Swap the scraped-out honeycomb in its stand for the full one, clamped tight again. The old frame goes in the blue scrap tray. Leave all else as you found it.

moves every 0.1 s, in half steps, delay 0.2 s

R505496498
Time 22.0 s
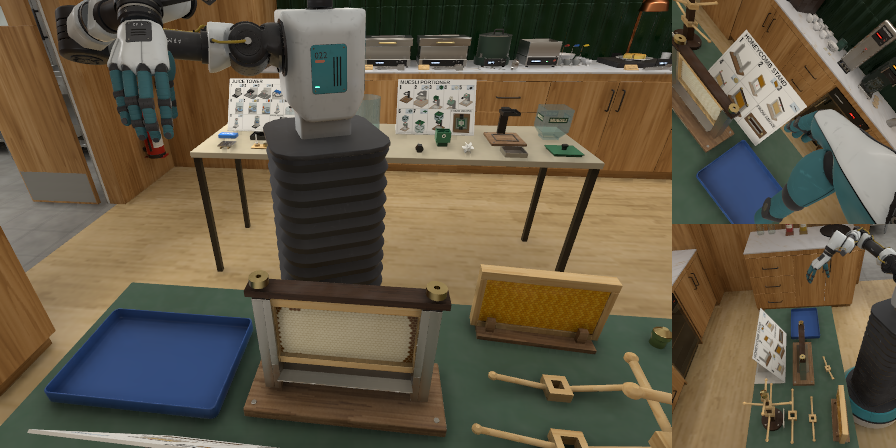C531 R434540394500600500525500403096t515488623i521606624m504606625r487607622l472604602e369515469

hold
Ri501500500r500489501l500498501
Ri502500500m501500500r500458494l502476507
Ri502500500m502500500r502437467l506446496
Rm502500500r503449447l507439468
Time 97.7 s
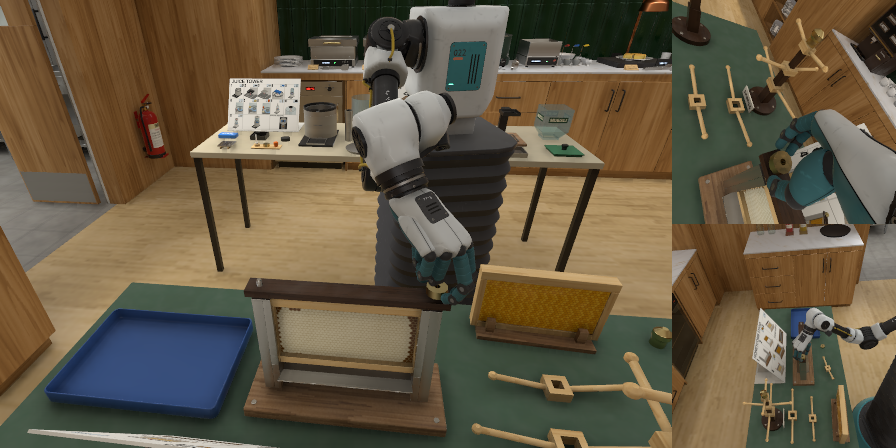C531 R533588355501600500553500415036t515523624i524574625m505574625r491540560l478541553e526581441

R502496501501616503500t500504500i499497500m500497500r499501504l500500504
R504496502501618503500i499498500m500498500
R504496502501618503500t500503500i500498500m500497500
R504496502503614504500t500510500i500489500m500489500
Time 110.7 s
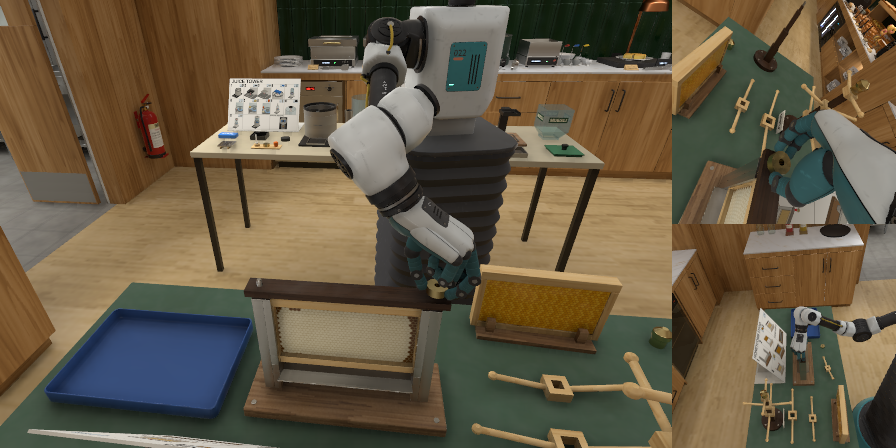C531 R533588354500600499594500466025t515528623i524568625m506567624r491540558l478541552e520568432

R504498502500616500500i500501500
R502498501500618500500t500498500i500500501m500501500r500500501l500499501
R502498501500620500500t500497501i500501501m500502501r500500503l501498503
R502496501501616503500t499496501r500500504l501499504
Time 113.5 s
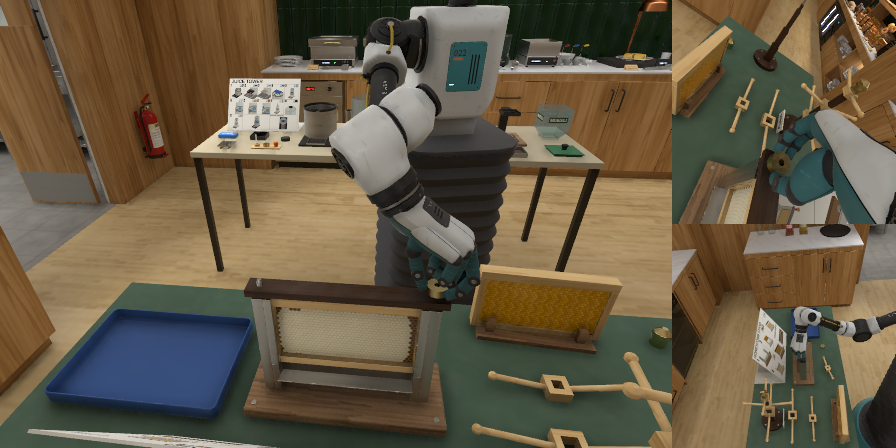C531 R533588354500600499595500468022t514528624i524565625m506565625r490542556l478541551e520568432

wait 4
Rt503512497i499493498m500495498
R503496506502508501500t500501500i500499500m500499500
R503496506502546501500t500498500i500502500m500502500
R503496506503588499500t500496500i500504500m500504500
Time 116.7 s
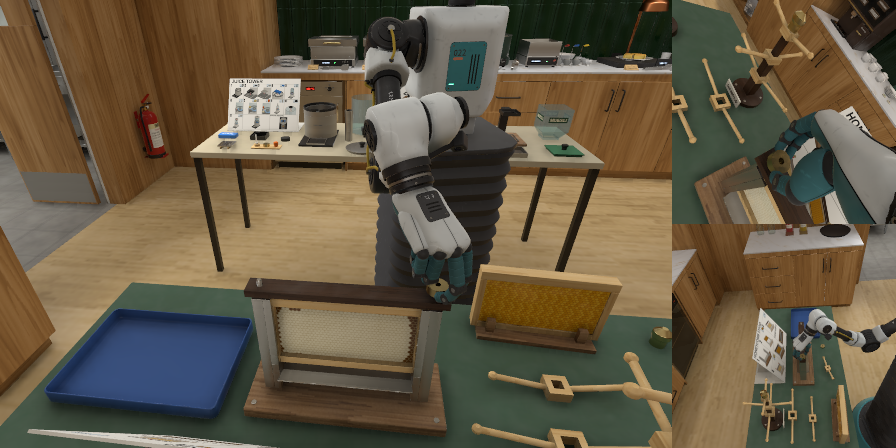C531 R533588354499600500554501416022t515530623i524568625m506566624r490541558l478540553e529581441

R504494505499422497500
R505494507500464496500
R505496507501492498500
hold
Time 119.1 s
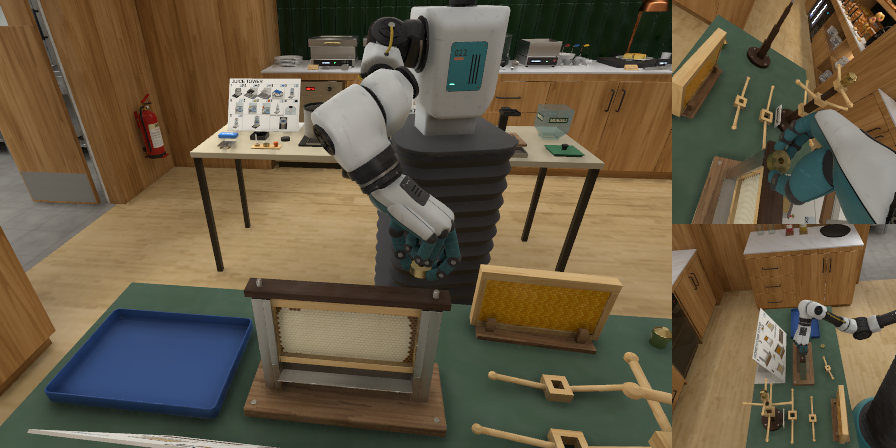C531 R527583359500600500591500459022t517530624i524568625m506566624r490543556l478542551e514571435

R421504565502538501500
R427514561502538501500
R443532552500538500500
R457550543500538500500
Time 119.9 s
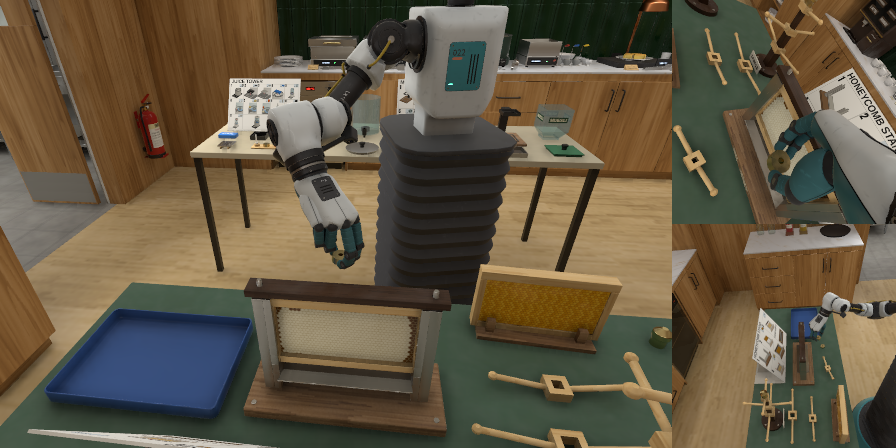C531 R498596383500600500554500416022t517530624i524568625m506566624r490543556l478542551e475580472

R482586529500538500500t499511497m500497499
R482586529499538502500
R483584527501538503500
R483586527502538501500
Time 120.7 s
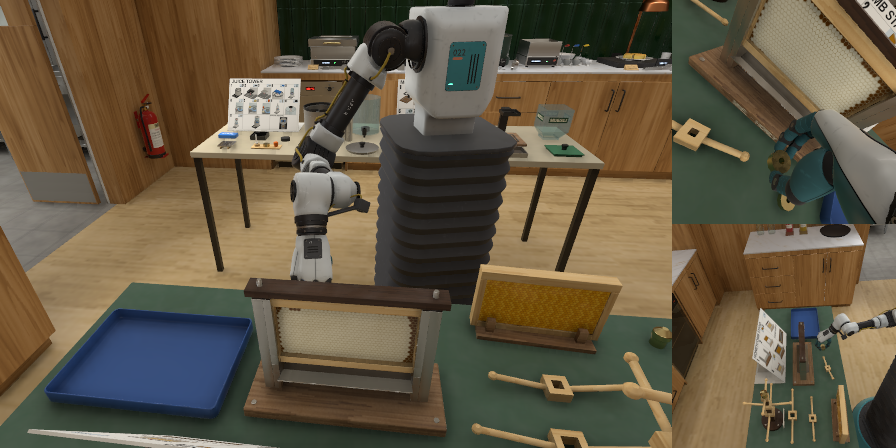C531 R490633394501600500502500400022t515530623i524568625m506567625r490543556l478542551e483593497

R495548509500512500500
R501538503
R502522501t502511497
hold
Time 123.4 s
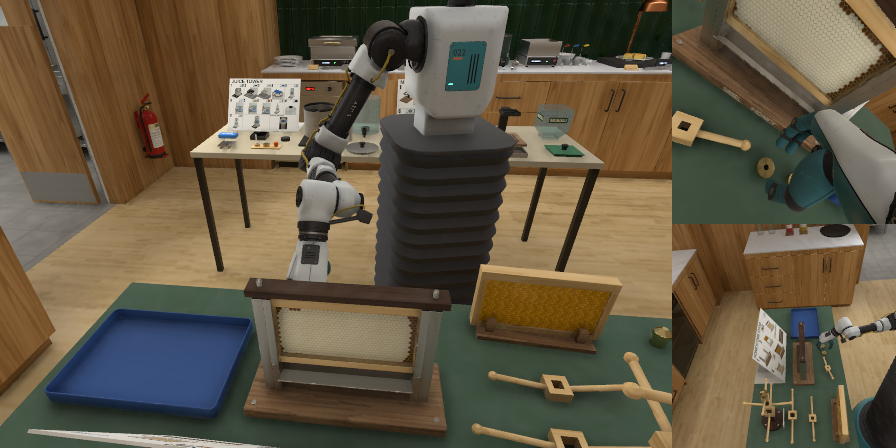C531 R488637396500600501489501401041t515519624i524575625m507575625r490541565l478539558e487596500

Rt500477501i498521501m499520502r498510539l501499525
Rt500475499i498524498m498526500r496544553l497523546
Rt500482497i498516497m498521498r496565540l491559539
Rr499550516l492561518
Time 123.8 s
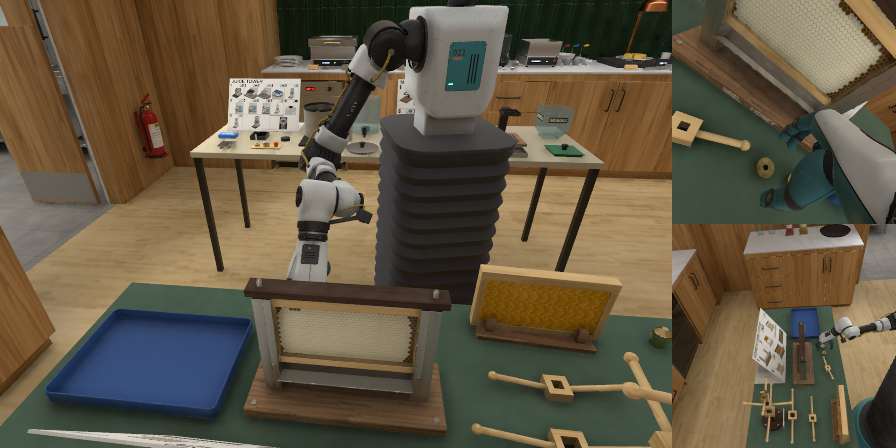C531 R488637396500600501489501401076t515501626i522594627m506590627r489542594l480536576e487596500

Rr501527500l495542497
Rr501510498l500516494
R503494499t500510501i500495501m500494500r500496499l501490503
R508474493t500517501i500488501m500488500r500489500l501493503
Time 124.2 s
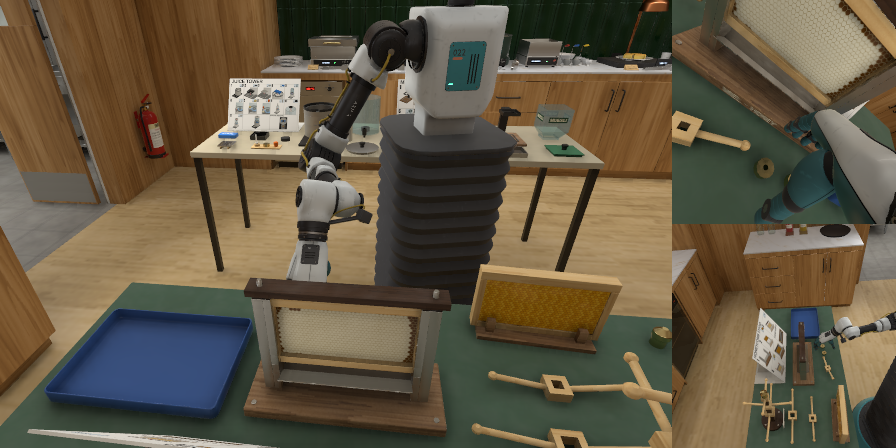C531 R488637396500600501489501401096t515488623i521606624m504606625r487603622l471600604e487596500

R513450484498500499500t500515501i500486501m500487500r500488500l501496502
R518428475t500513500i500489500m500488500r500488500l501492502
R521414468499498497500t500512500i500489500m500488500r500488500l500488502
R522404466t500507500i500489500m500488500r500489500l500490502
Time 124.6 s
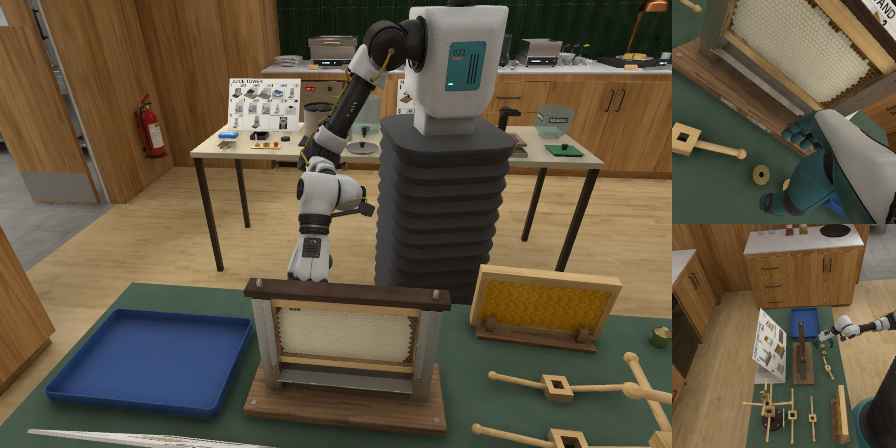C531 R489630394500600500489500401074t515504624i521592626m504594625r487593622l472595607e486596498

R523400465499498497500t500505500i500496500m500495500r500495500l500496500
R524402467i500496500m500495500r500497500
R524402467502498496500t500503500i500499500m500499500l500499500
R524402467t500501500i500497500m500497500
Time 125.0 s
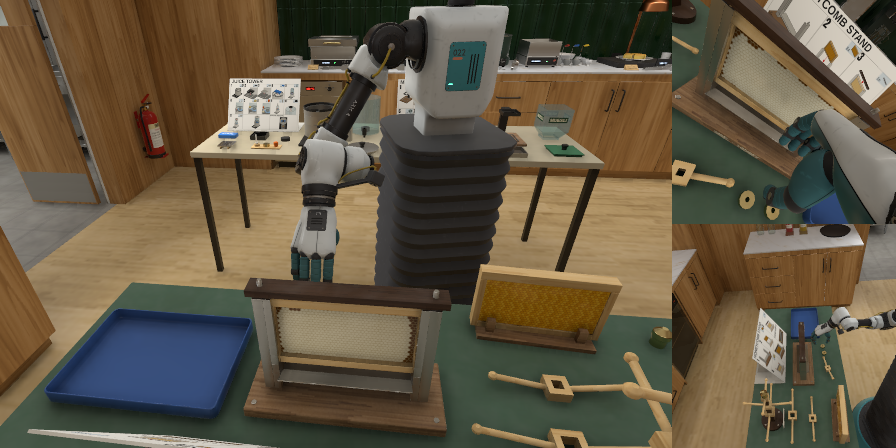C531 R494611387502600499490499401054t515513624i521582626m504582625r487581622l472582609e486594487

R524402463499498497500t500505500i500497500m500499500
R523414451499498497500t500499500i500499500
R520430436499498497500t500499500
R514462422499500497500
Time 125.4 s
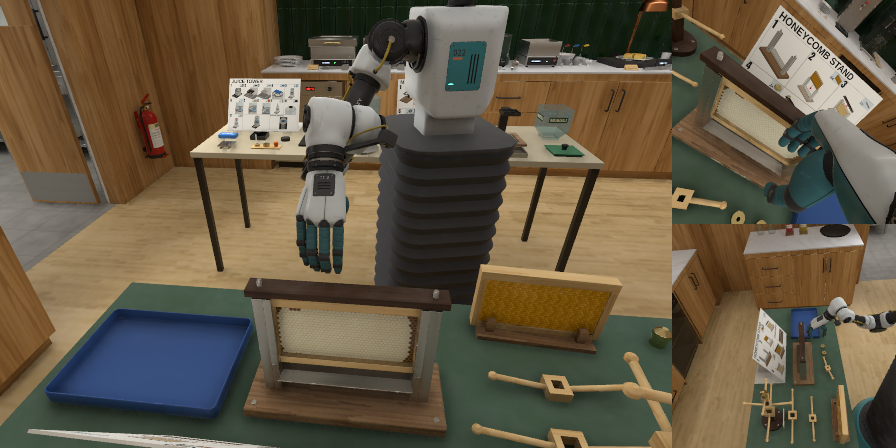C531 R498591379504600499491500400048t515516624i521579626m504580625r487580622l472582609e491591470

R508490416499500497500
R505506430
R502506449
R501504476
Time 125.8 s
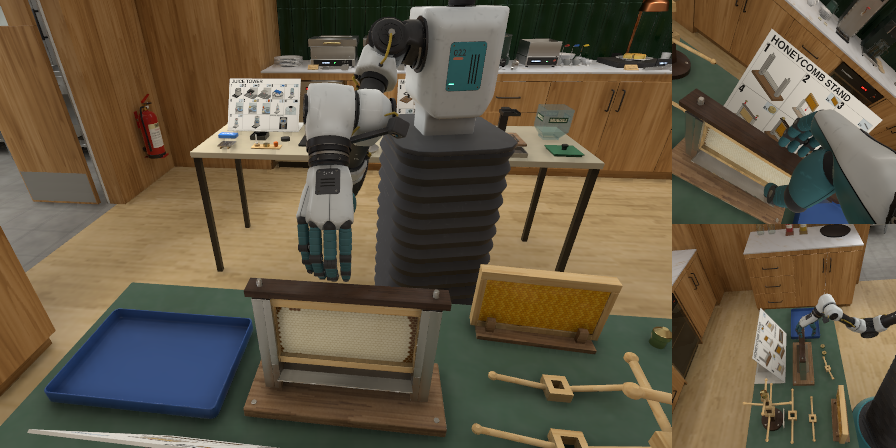C531 R501585363507600500492501400050t515515624i521579626m504580625r487580622l472582609e503585452

R501500494
hold
hold
hold
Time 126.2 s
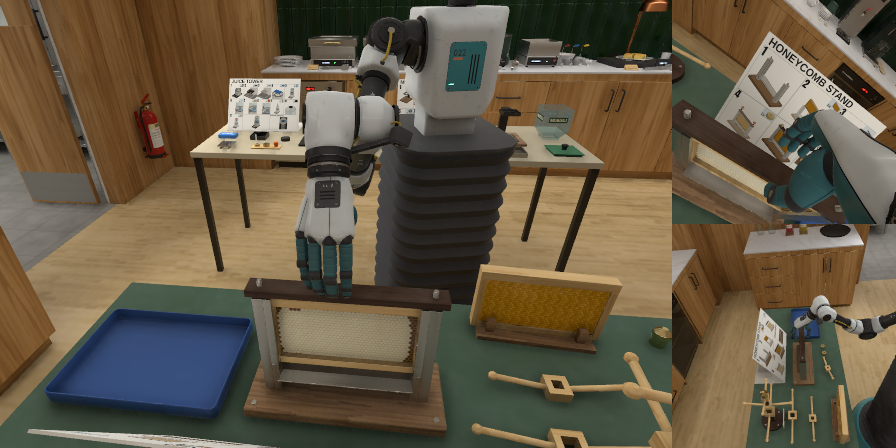C531 R501586358507600500492500400050t515515624i521579626m504580625r487580622l472582609e507583448

R502512501t500504500i500496500m500495500r500495500l500496500
R499528502t500507500m500498500
R501532503t500504500m500496500
R501526503t500509499i500494499m500497500
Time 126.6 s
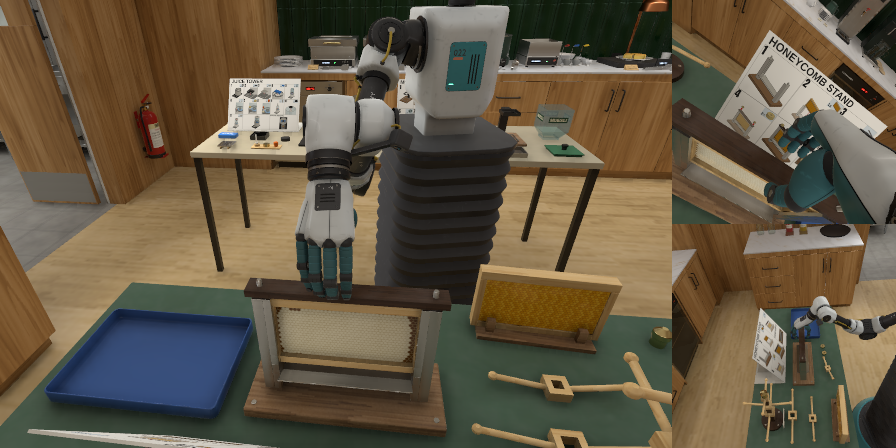C531 R501588358507600499492500400046t515516624i521577626m504577625r487578622l472580609e507583448

R502514501t500499500i500499500m500498500l500499500
hold
R503496504
R503496504t500504500i500494500m500495500r500495500l500495500
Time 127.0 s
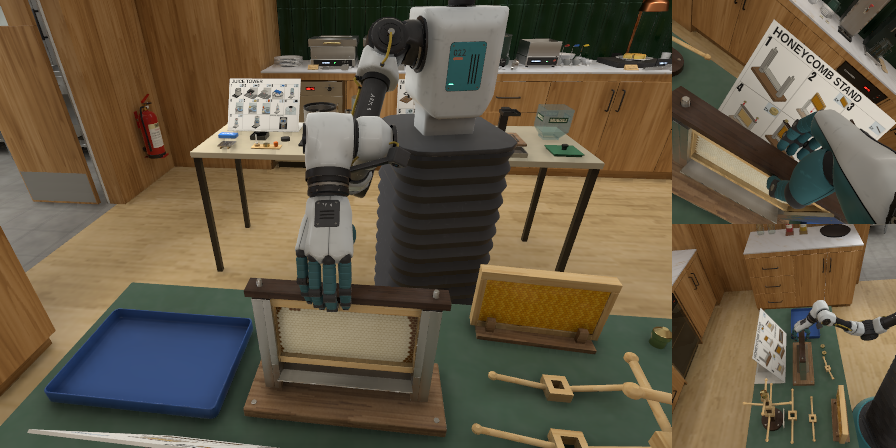C531 R500593358507600499492500400037t515522624i521573625m504574625r487575622l472578609e507585450

Rt500504500i500494500
Rt500504500i500494500m500495500r500495500l500495500
Rt500504500i500494500m500495500r500494500l500495500
Rt500504500i500498500m500495500l500495500
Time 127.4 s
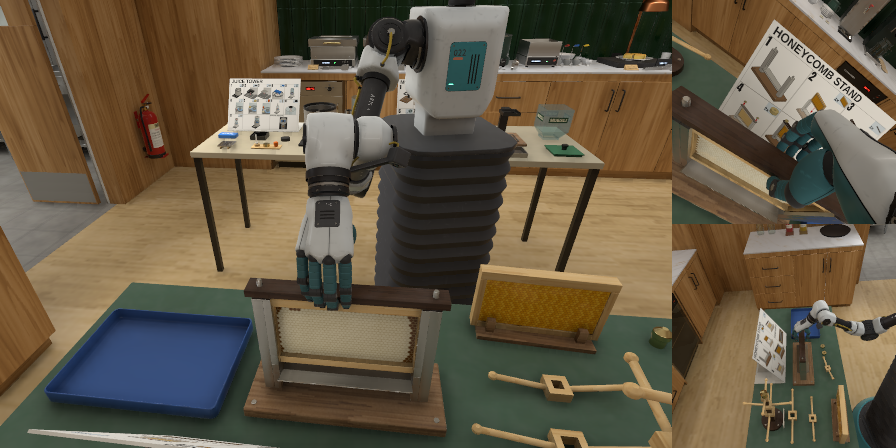C531 R500593358507600499492500400032t515523624i521569626m504570625r487571622l472573609e507585451

Rt500499500m500495500r500494500l500495500
Rt500506499i500495499m500499500r500494500l500494500
Rt501518495i500489497m500497498r500497499
Rt502528491i500484495m500494497r501495498
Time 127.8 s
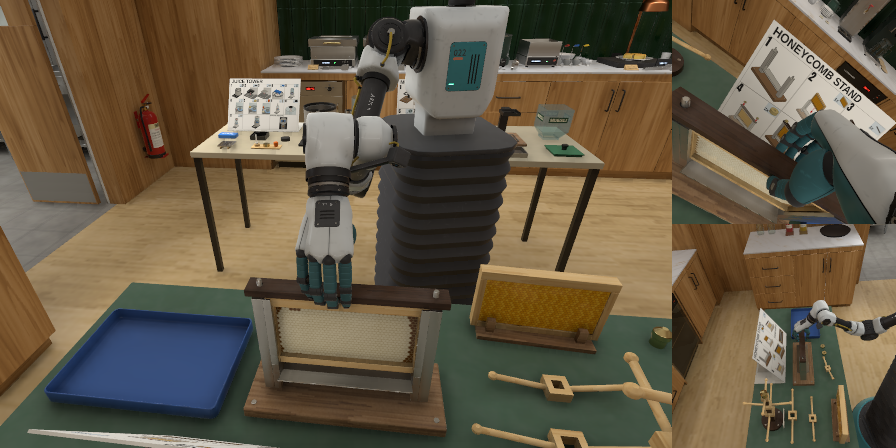C531 R500593358507600499492500400029t515523625i521568626m504567626r487566622l472568609e507585451

Rt503530490i499484495r501495498
Ri499483495m500493498r501495498l501499500
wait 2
Rr500496499
R503496504500500500500
hold
R501492503
R502486501
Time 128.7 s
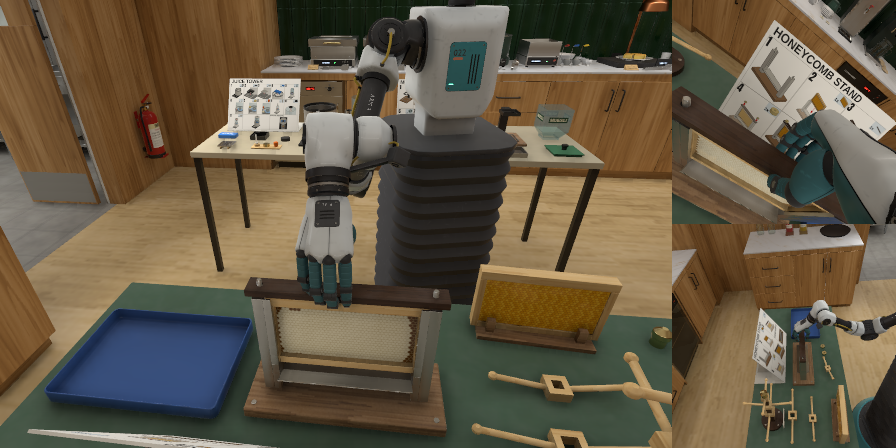C531 R500593358507600499492500400026t515525624i521566626m504567625r487566622l473562609e506585451

R502482501
R503482504
R503484504
R502482501
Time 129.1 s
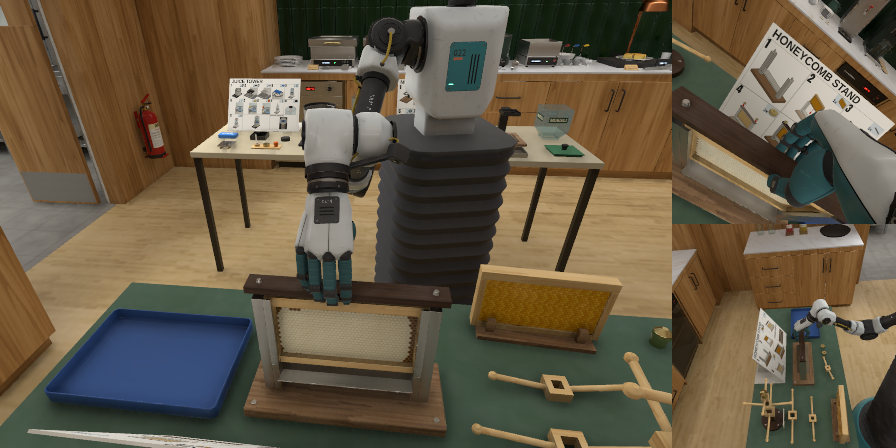C531 R500592358507600499492500400026t516525624i521567626m504567625r487566622l473562609e506585450

R502482501
R503482504
R503484504
R503484504
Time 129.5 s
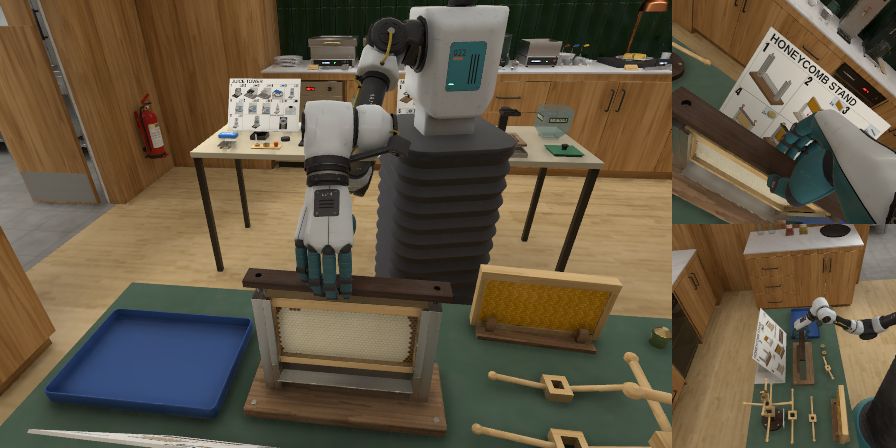C531 R500589358507600499492500400026t516525624i521567626m504567625r487566622l473562609e506584449

R501484503
R502484501
R502484501
R504488502
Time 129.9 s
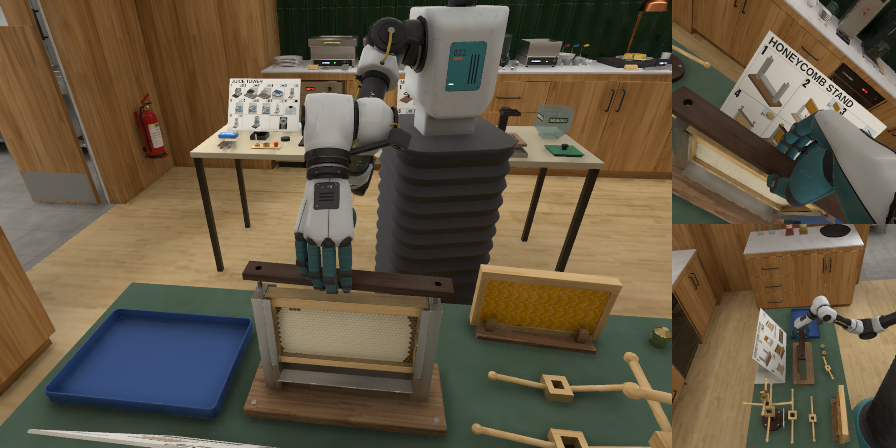C531 R500586358507600499492500400026t516525624i521567626m504566625r487566622l473562609e506583448

R503492504
Rt501528491i499482494m501492497r500495498
hold
hold
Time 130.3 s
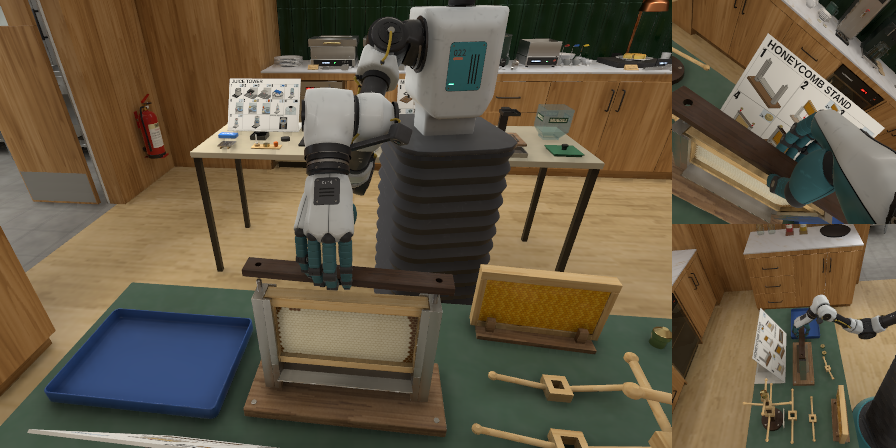C531 R500585358507600499492500400026t516525624i521567626m504566625r487566622l473562609e506582447

Rm500493497r501497499
hold
R503496504
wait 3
R502480517
R505468537
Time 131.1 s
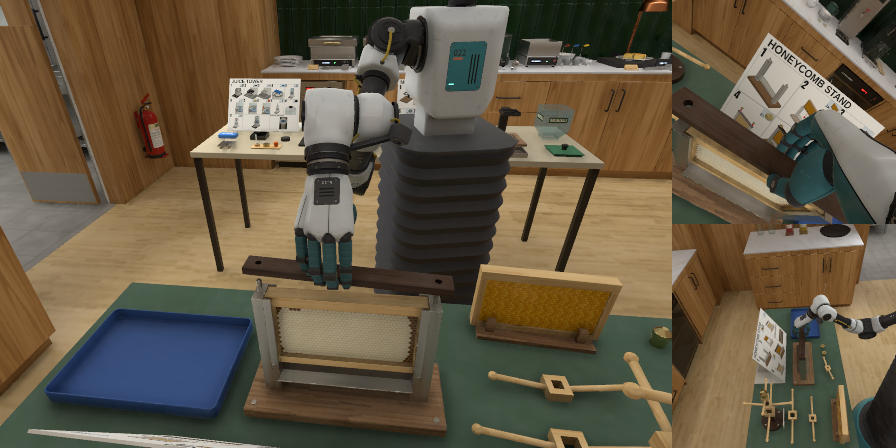C531 R500585358507600499492500400026t516525624i521566626m504566625r488565621l473562609e506582447

R508476567498498499500
R507502590
R506536591t500528490
R506564578501498498500
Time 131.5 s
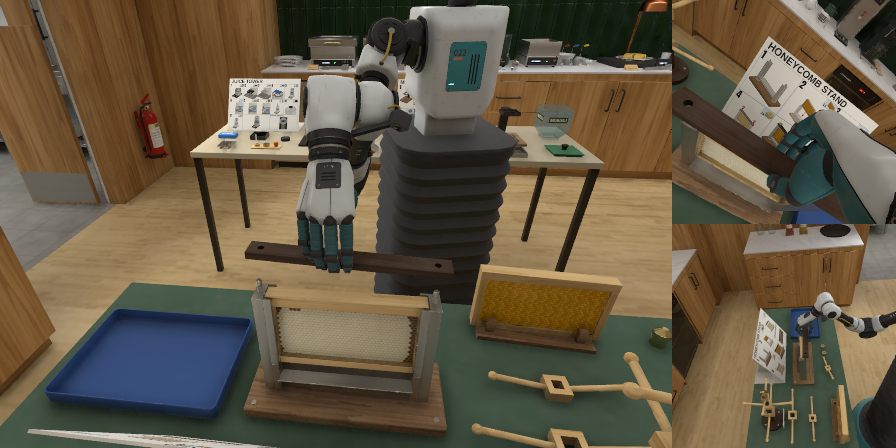C531 R501581365507600499492499400026t516525624i521566626m504566625r488565621l473562609e503584451

R508582567
R509588561499498497500
R508588558
R505588559
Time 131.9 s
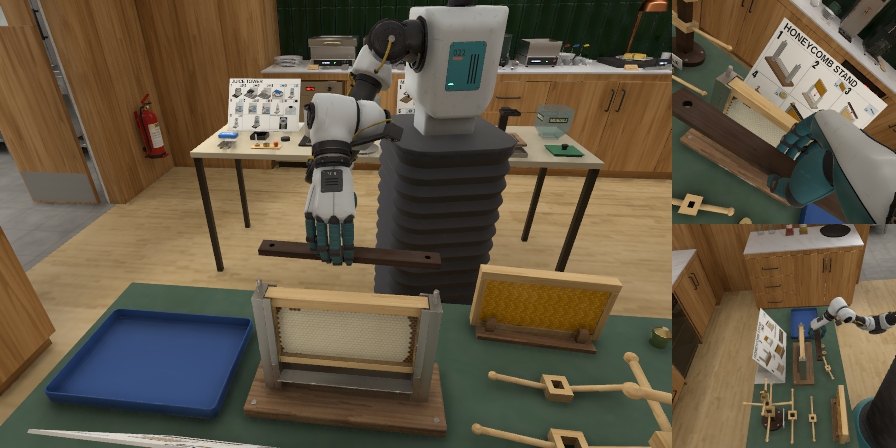C531 R502594382507600499493499400026t515525624i520566626m504566625r488565621l473562609e492592471

R505588559501498498500
R505590559
R504588556498498499500
R505590559
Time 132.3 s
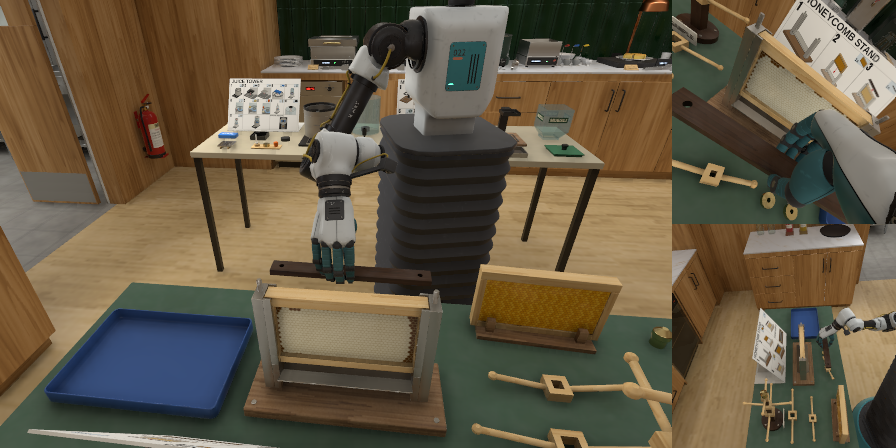C531 R503613394509600498494499400026t515525624i521566626m504566625r488565621l473562609e488596492

R506586557
R506582553501498498500
R505568539
R503554524
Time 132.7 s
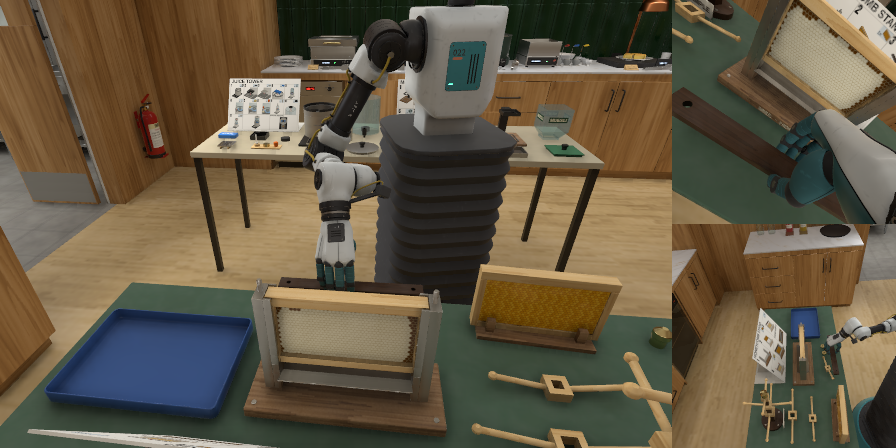C531 R503632406509600498495498400026t515525624i520566626m504566625r488565621l473562609e489597510

R502546513
R503538504
R503522499
hold
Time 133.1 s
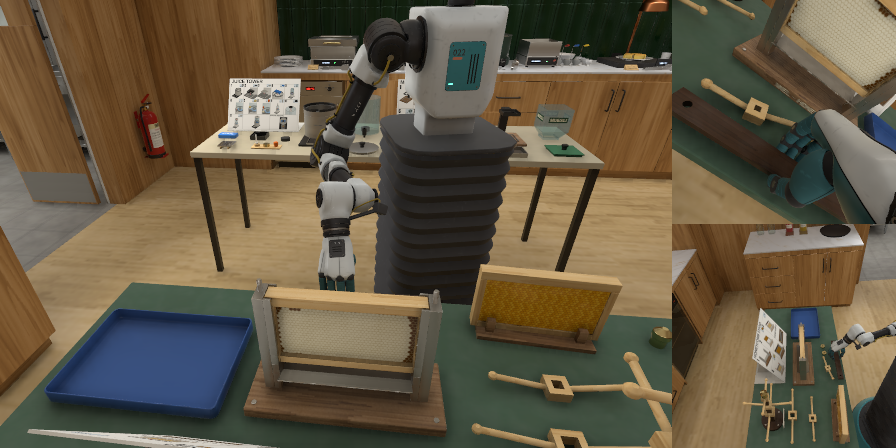C531 R504645412510599498496498400026t515525624i521566626m504566625r488565621l473562609e493598517

hold
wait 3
R502498496
hold
hold
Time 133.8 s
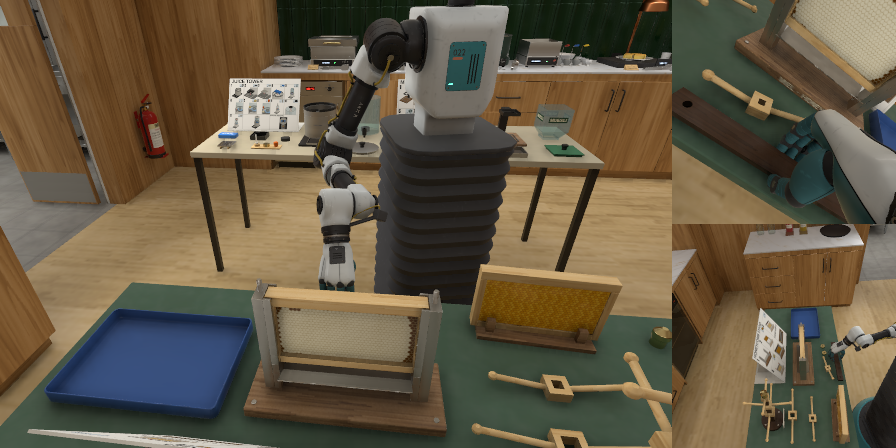C531 R504648412510599498496498400026t515525624i520566626m504566625r488565621l473562609e495599517

hold
Rt499515497i500491498m500496499r500499500
Rt500499500i500499500m500499500r500499500
Rt500498500i500502500m500502500r500502500l500502500
R501496498t500497500i500504500m500505500r500504500l500505500
R501488498t500492499i500512499m500512500r500511500l500513501
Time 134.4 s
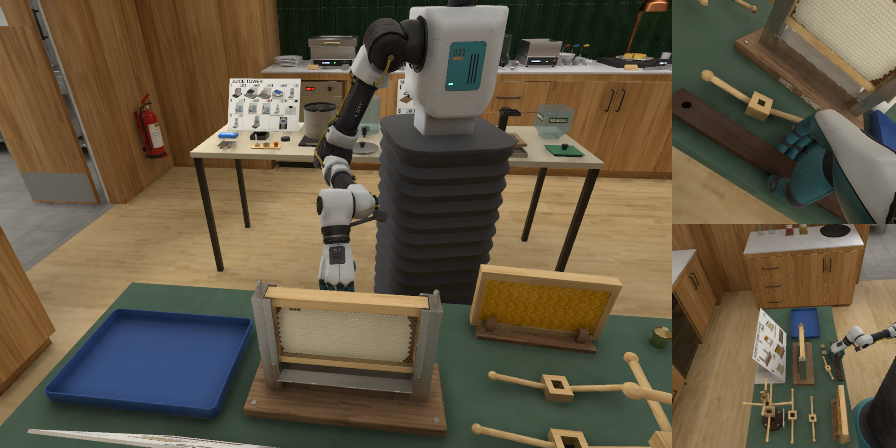C531 R504648412510599498496498400028t515524625i521567626m504566625r488566622l473562609e495599517

R503478499t500489499i500513499m500513500r500512500l500514500
R503468499t500493500i500508500m500508500l500514499
R503462499499500502500t500498500l500508499
R503472499
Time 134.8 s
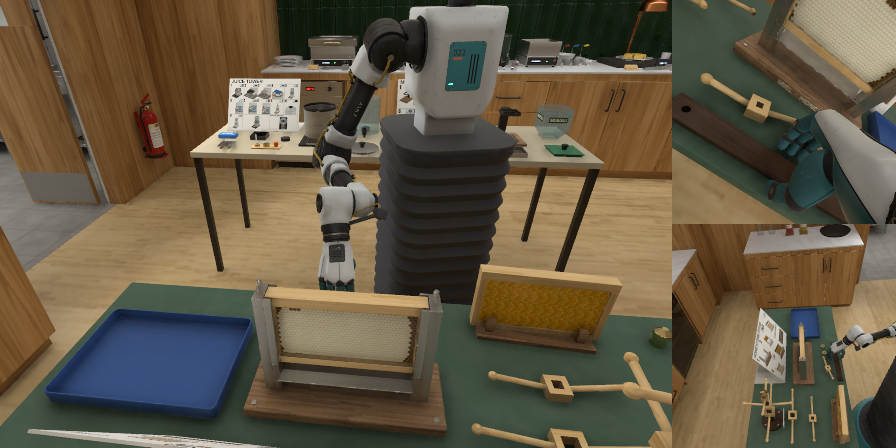C531 R504646412510599498496498400046t515516624i521577625m504577625r488575622l473574610e494599517

R502488501500500500500r500501500l500501500
hold
hold
R499474484499500493500m500501500r500501500l500501500
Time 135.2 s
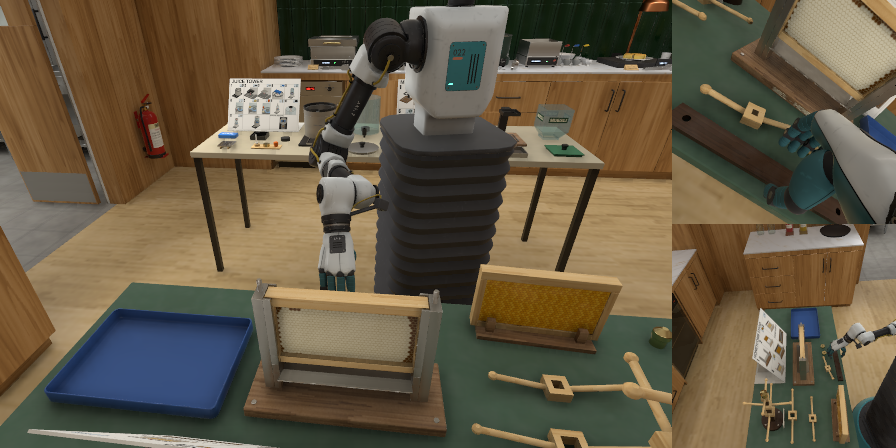C531 R504641412510600497496498400051t515514624i521580626m504580625r488579622l473582609e492598517

R499448468499500486500
R497422451500502478500
R498412444501502473500
R496402439499502472500
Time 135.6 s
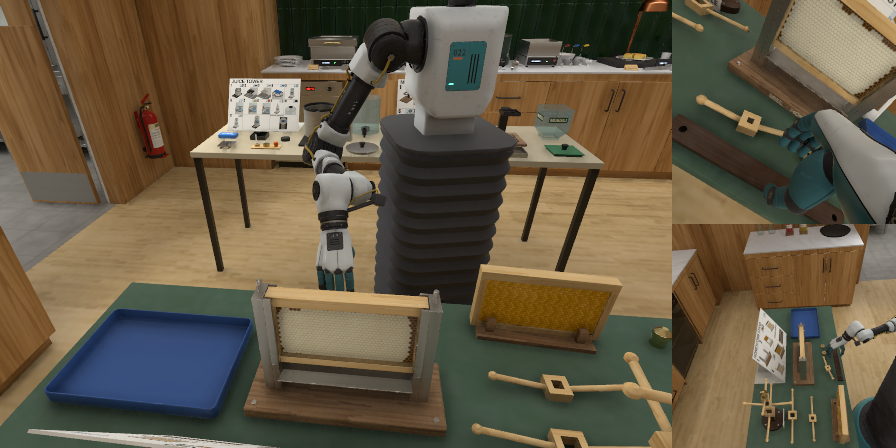C531 R504636409515599497496497400051t515514624i521580626m504580625r487580622l472583609e486595514

R497404442499500472500
R498402440500500470500
R498402440498502470500
R496400439498502470500
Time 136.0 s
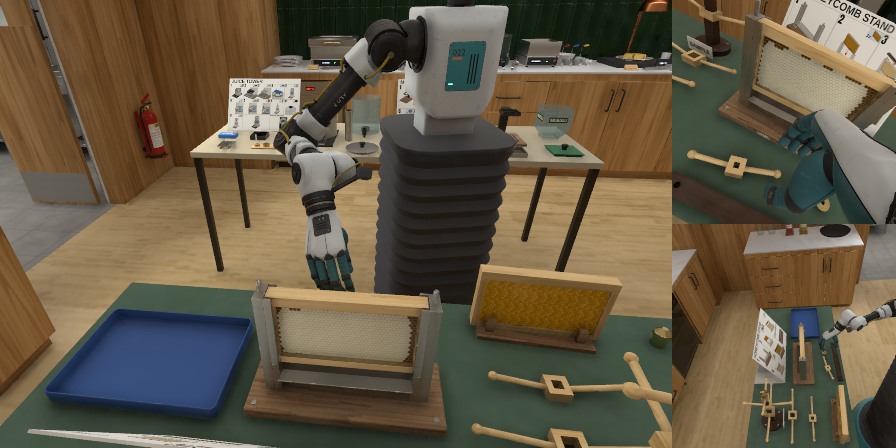C531 R503617397534594497495498400051t515514624i521580626m504581625r487581622l473583609e469582501

R496404439500502470500
R493412431500502470500
R494426422498502470500
R493456410497502471500
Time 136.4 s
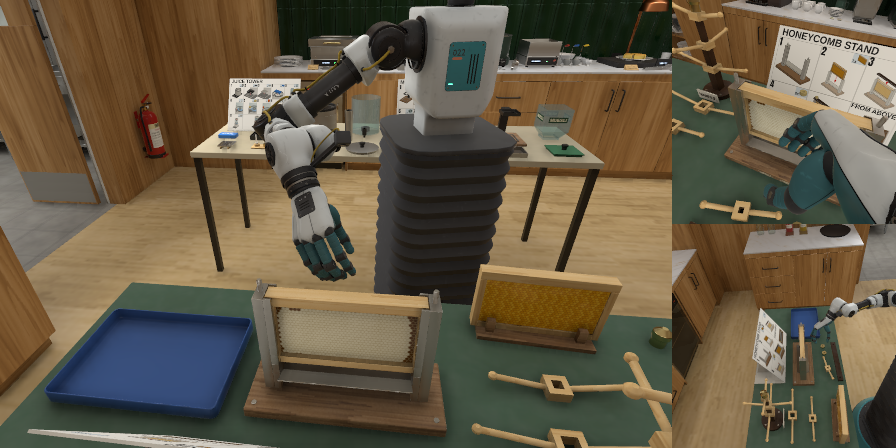C531 R503597384553585496493499400051t515514624i521580626m504581625r487581622l473583609e461570489

R493486406498502474500
R496506417500502479500
R498510440500502487500
R500506470
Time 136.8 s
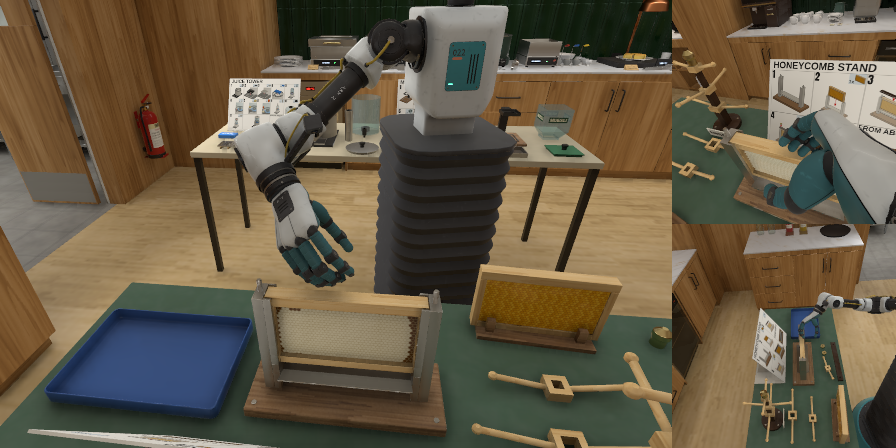C531 R501587366570571494492500400051t515514624i521580626m504581625r487581622l473583609e472576471

R501500494498500499500
hold
hold
R502496501
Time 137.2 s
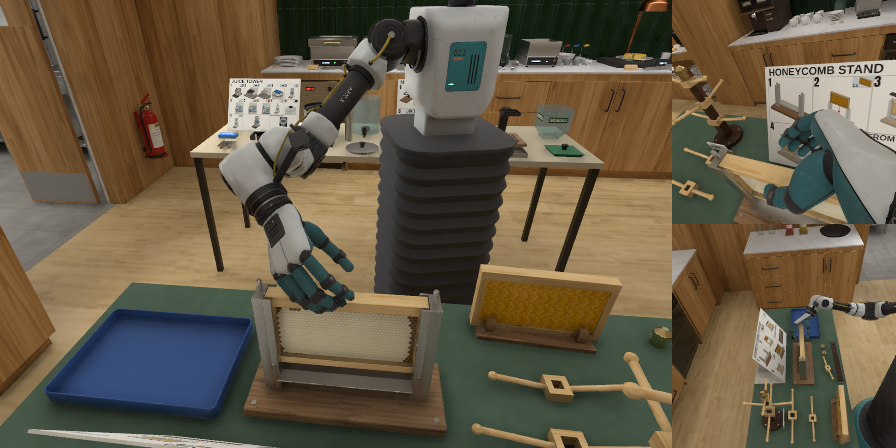C531 R501588357574567494492500400051t515514624i521580626m504581625r487581622l473583609e479577463

hold
R502506501t500504500i500498499m500499500r500498500l500498500
R503522504500502500500t501513499i500493499m500497500
R502532505t500502500i500499499m500499500r500496500l500496500
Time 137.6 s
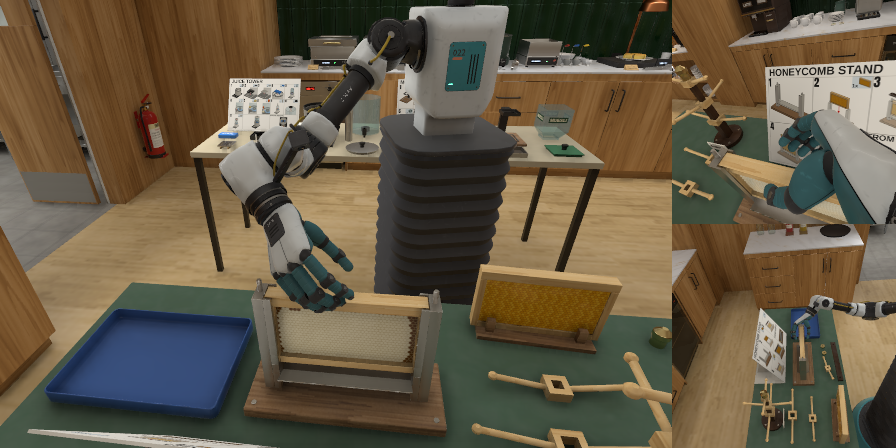C531 R501588358574567494492500400051t515514624i521580626m504581625r487581622l473583609e479577463

R502530505t500509499i500495500m500497500
R501526503t499496501i500501501m500497501
R502524501
R502518501m500499500
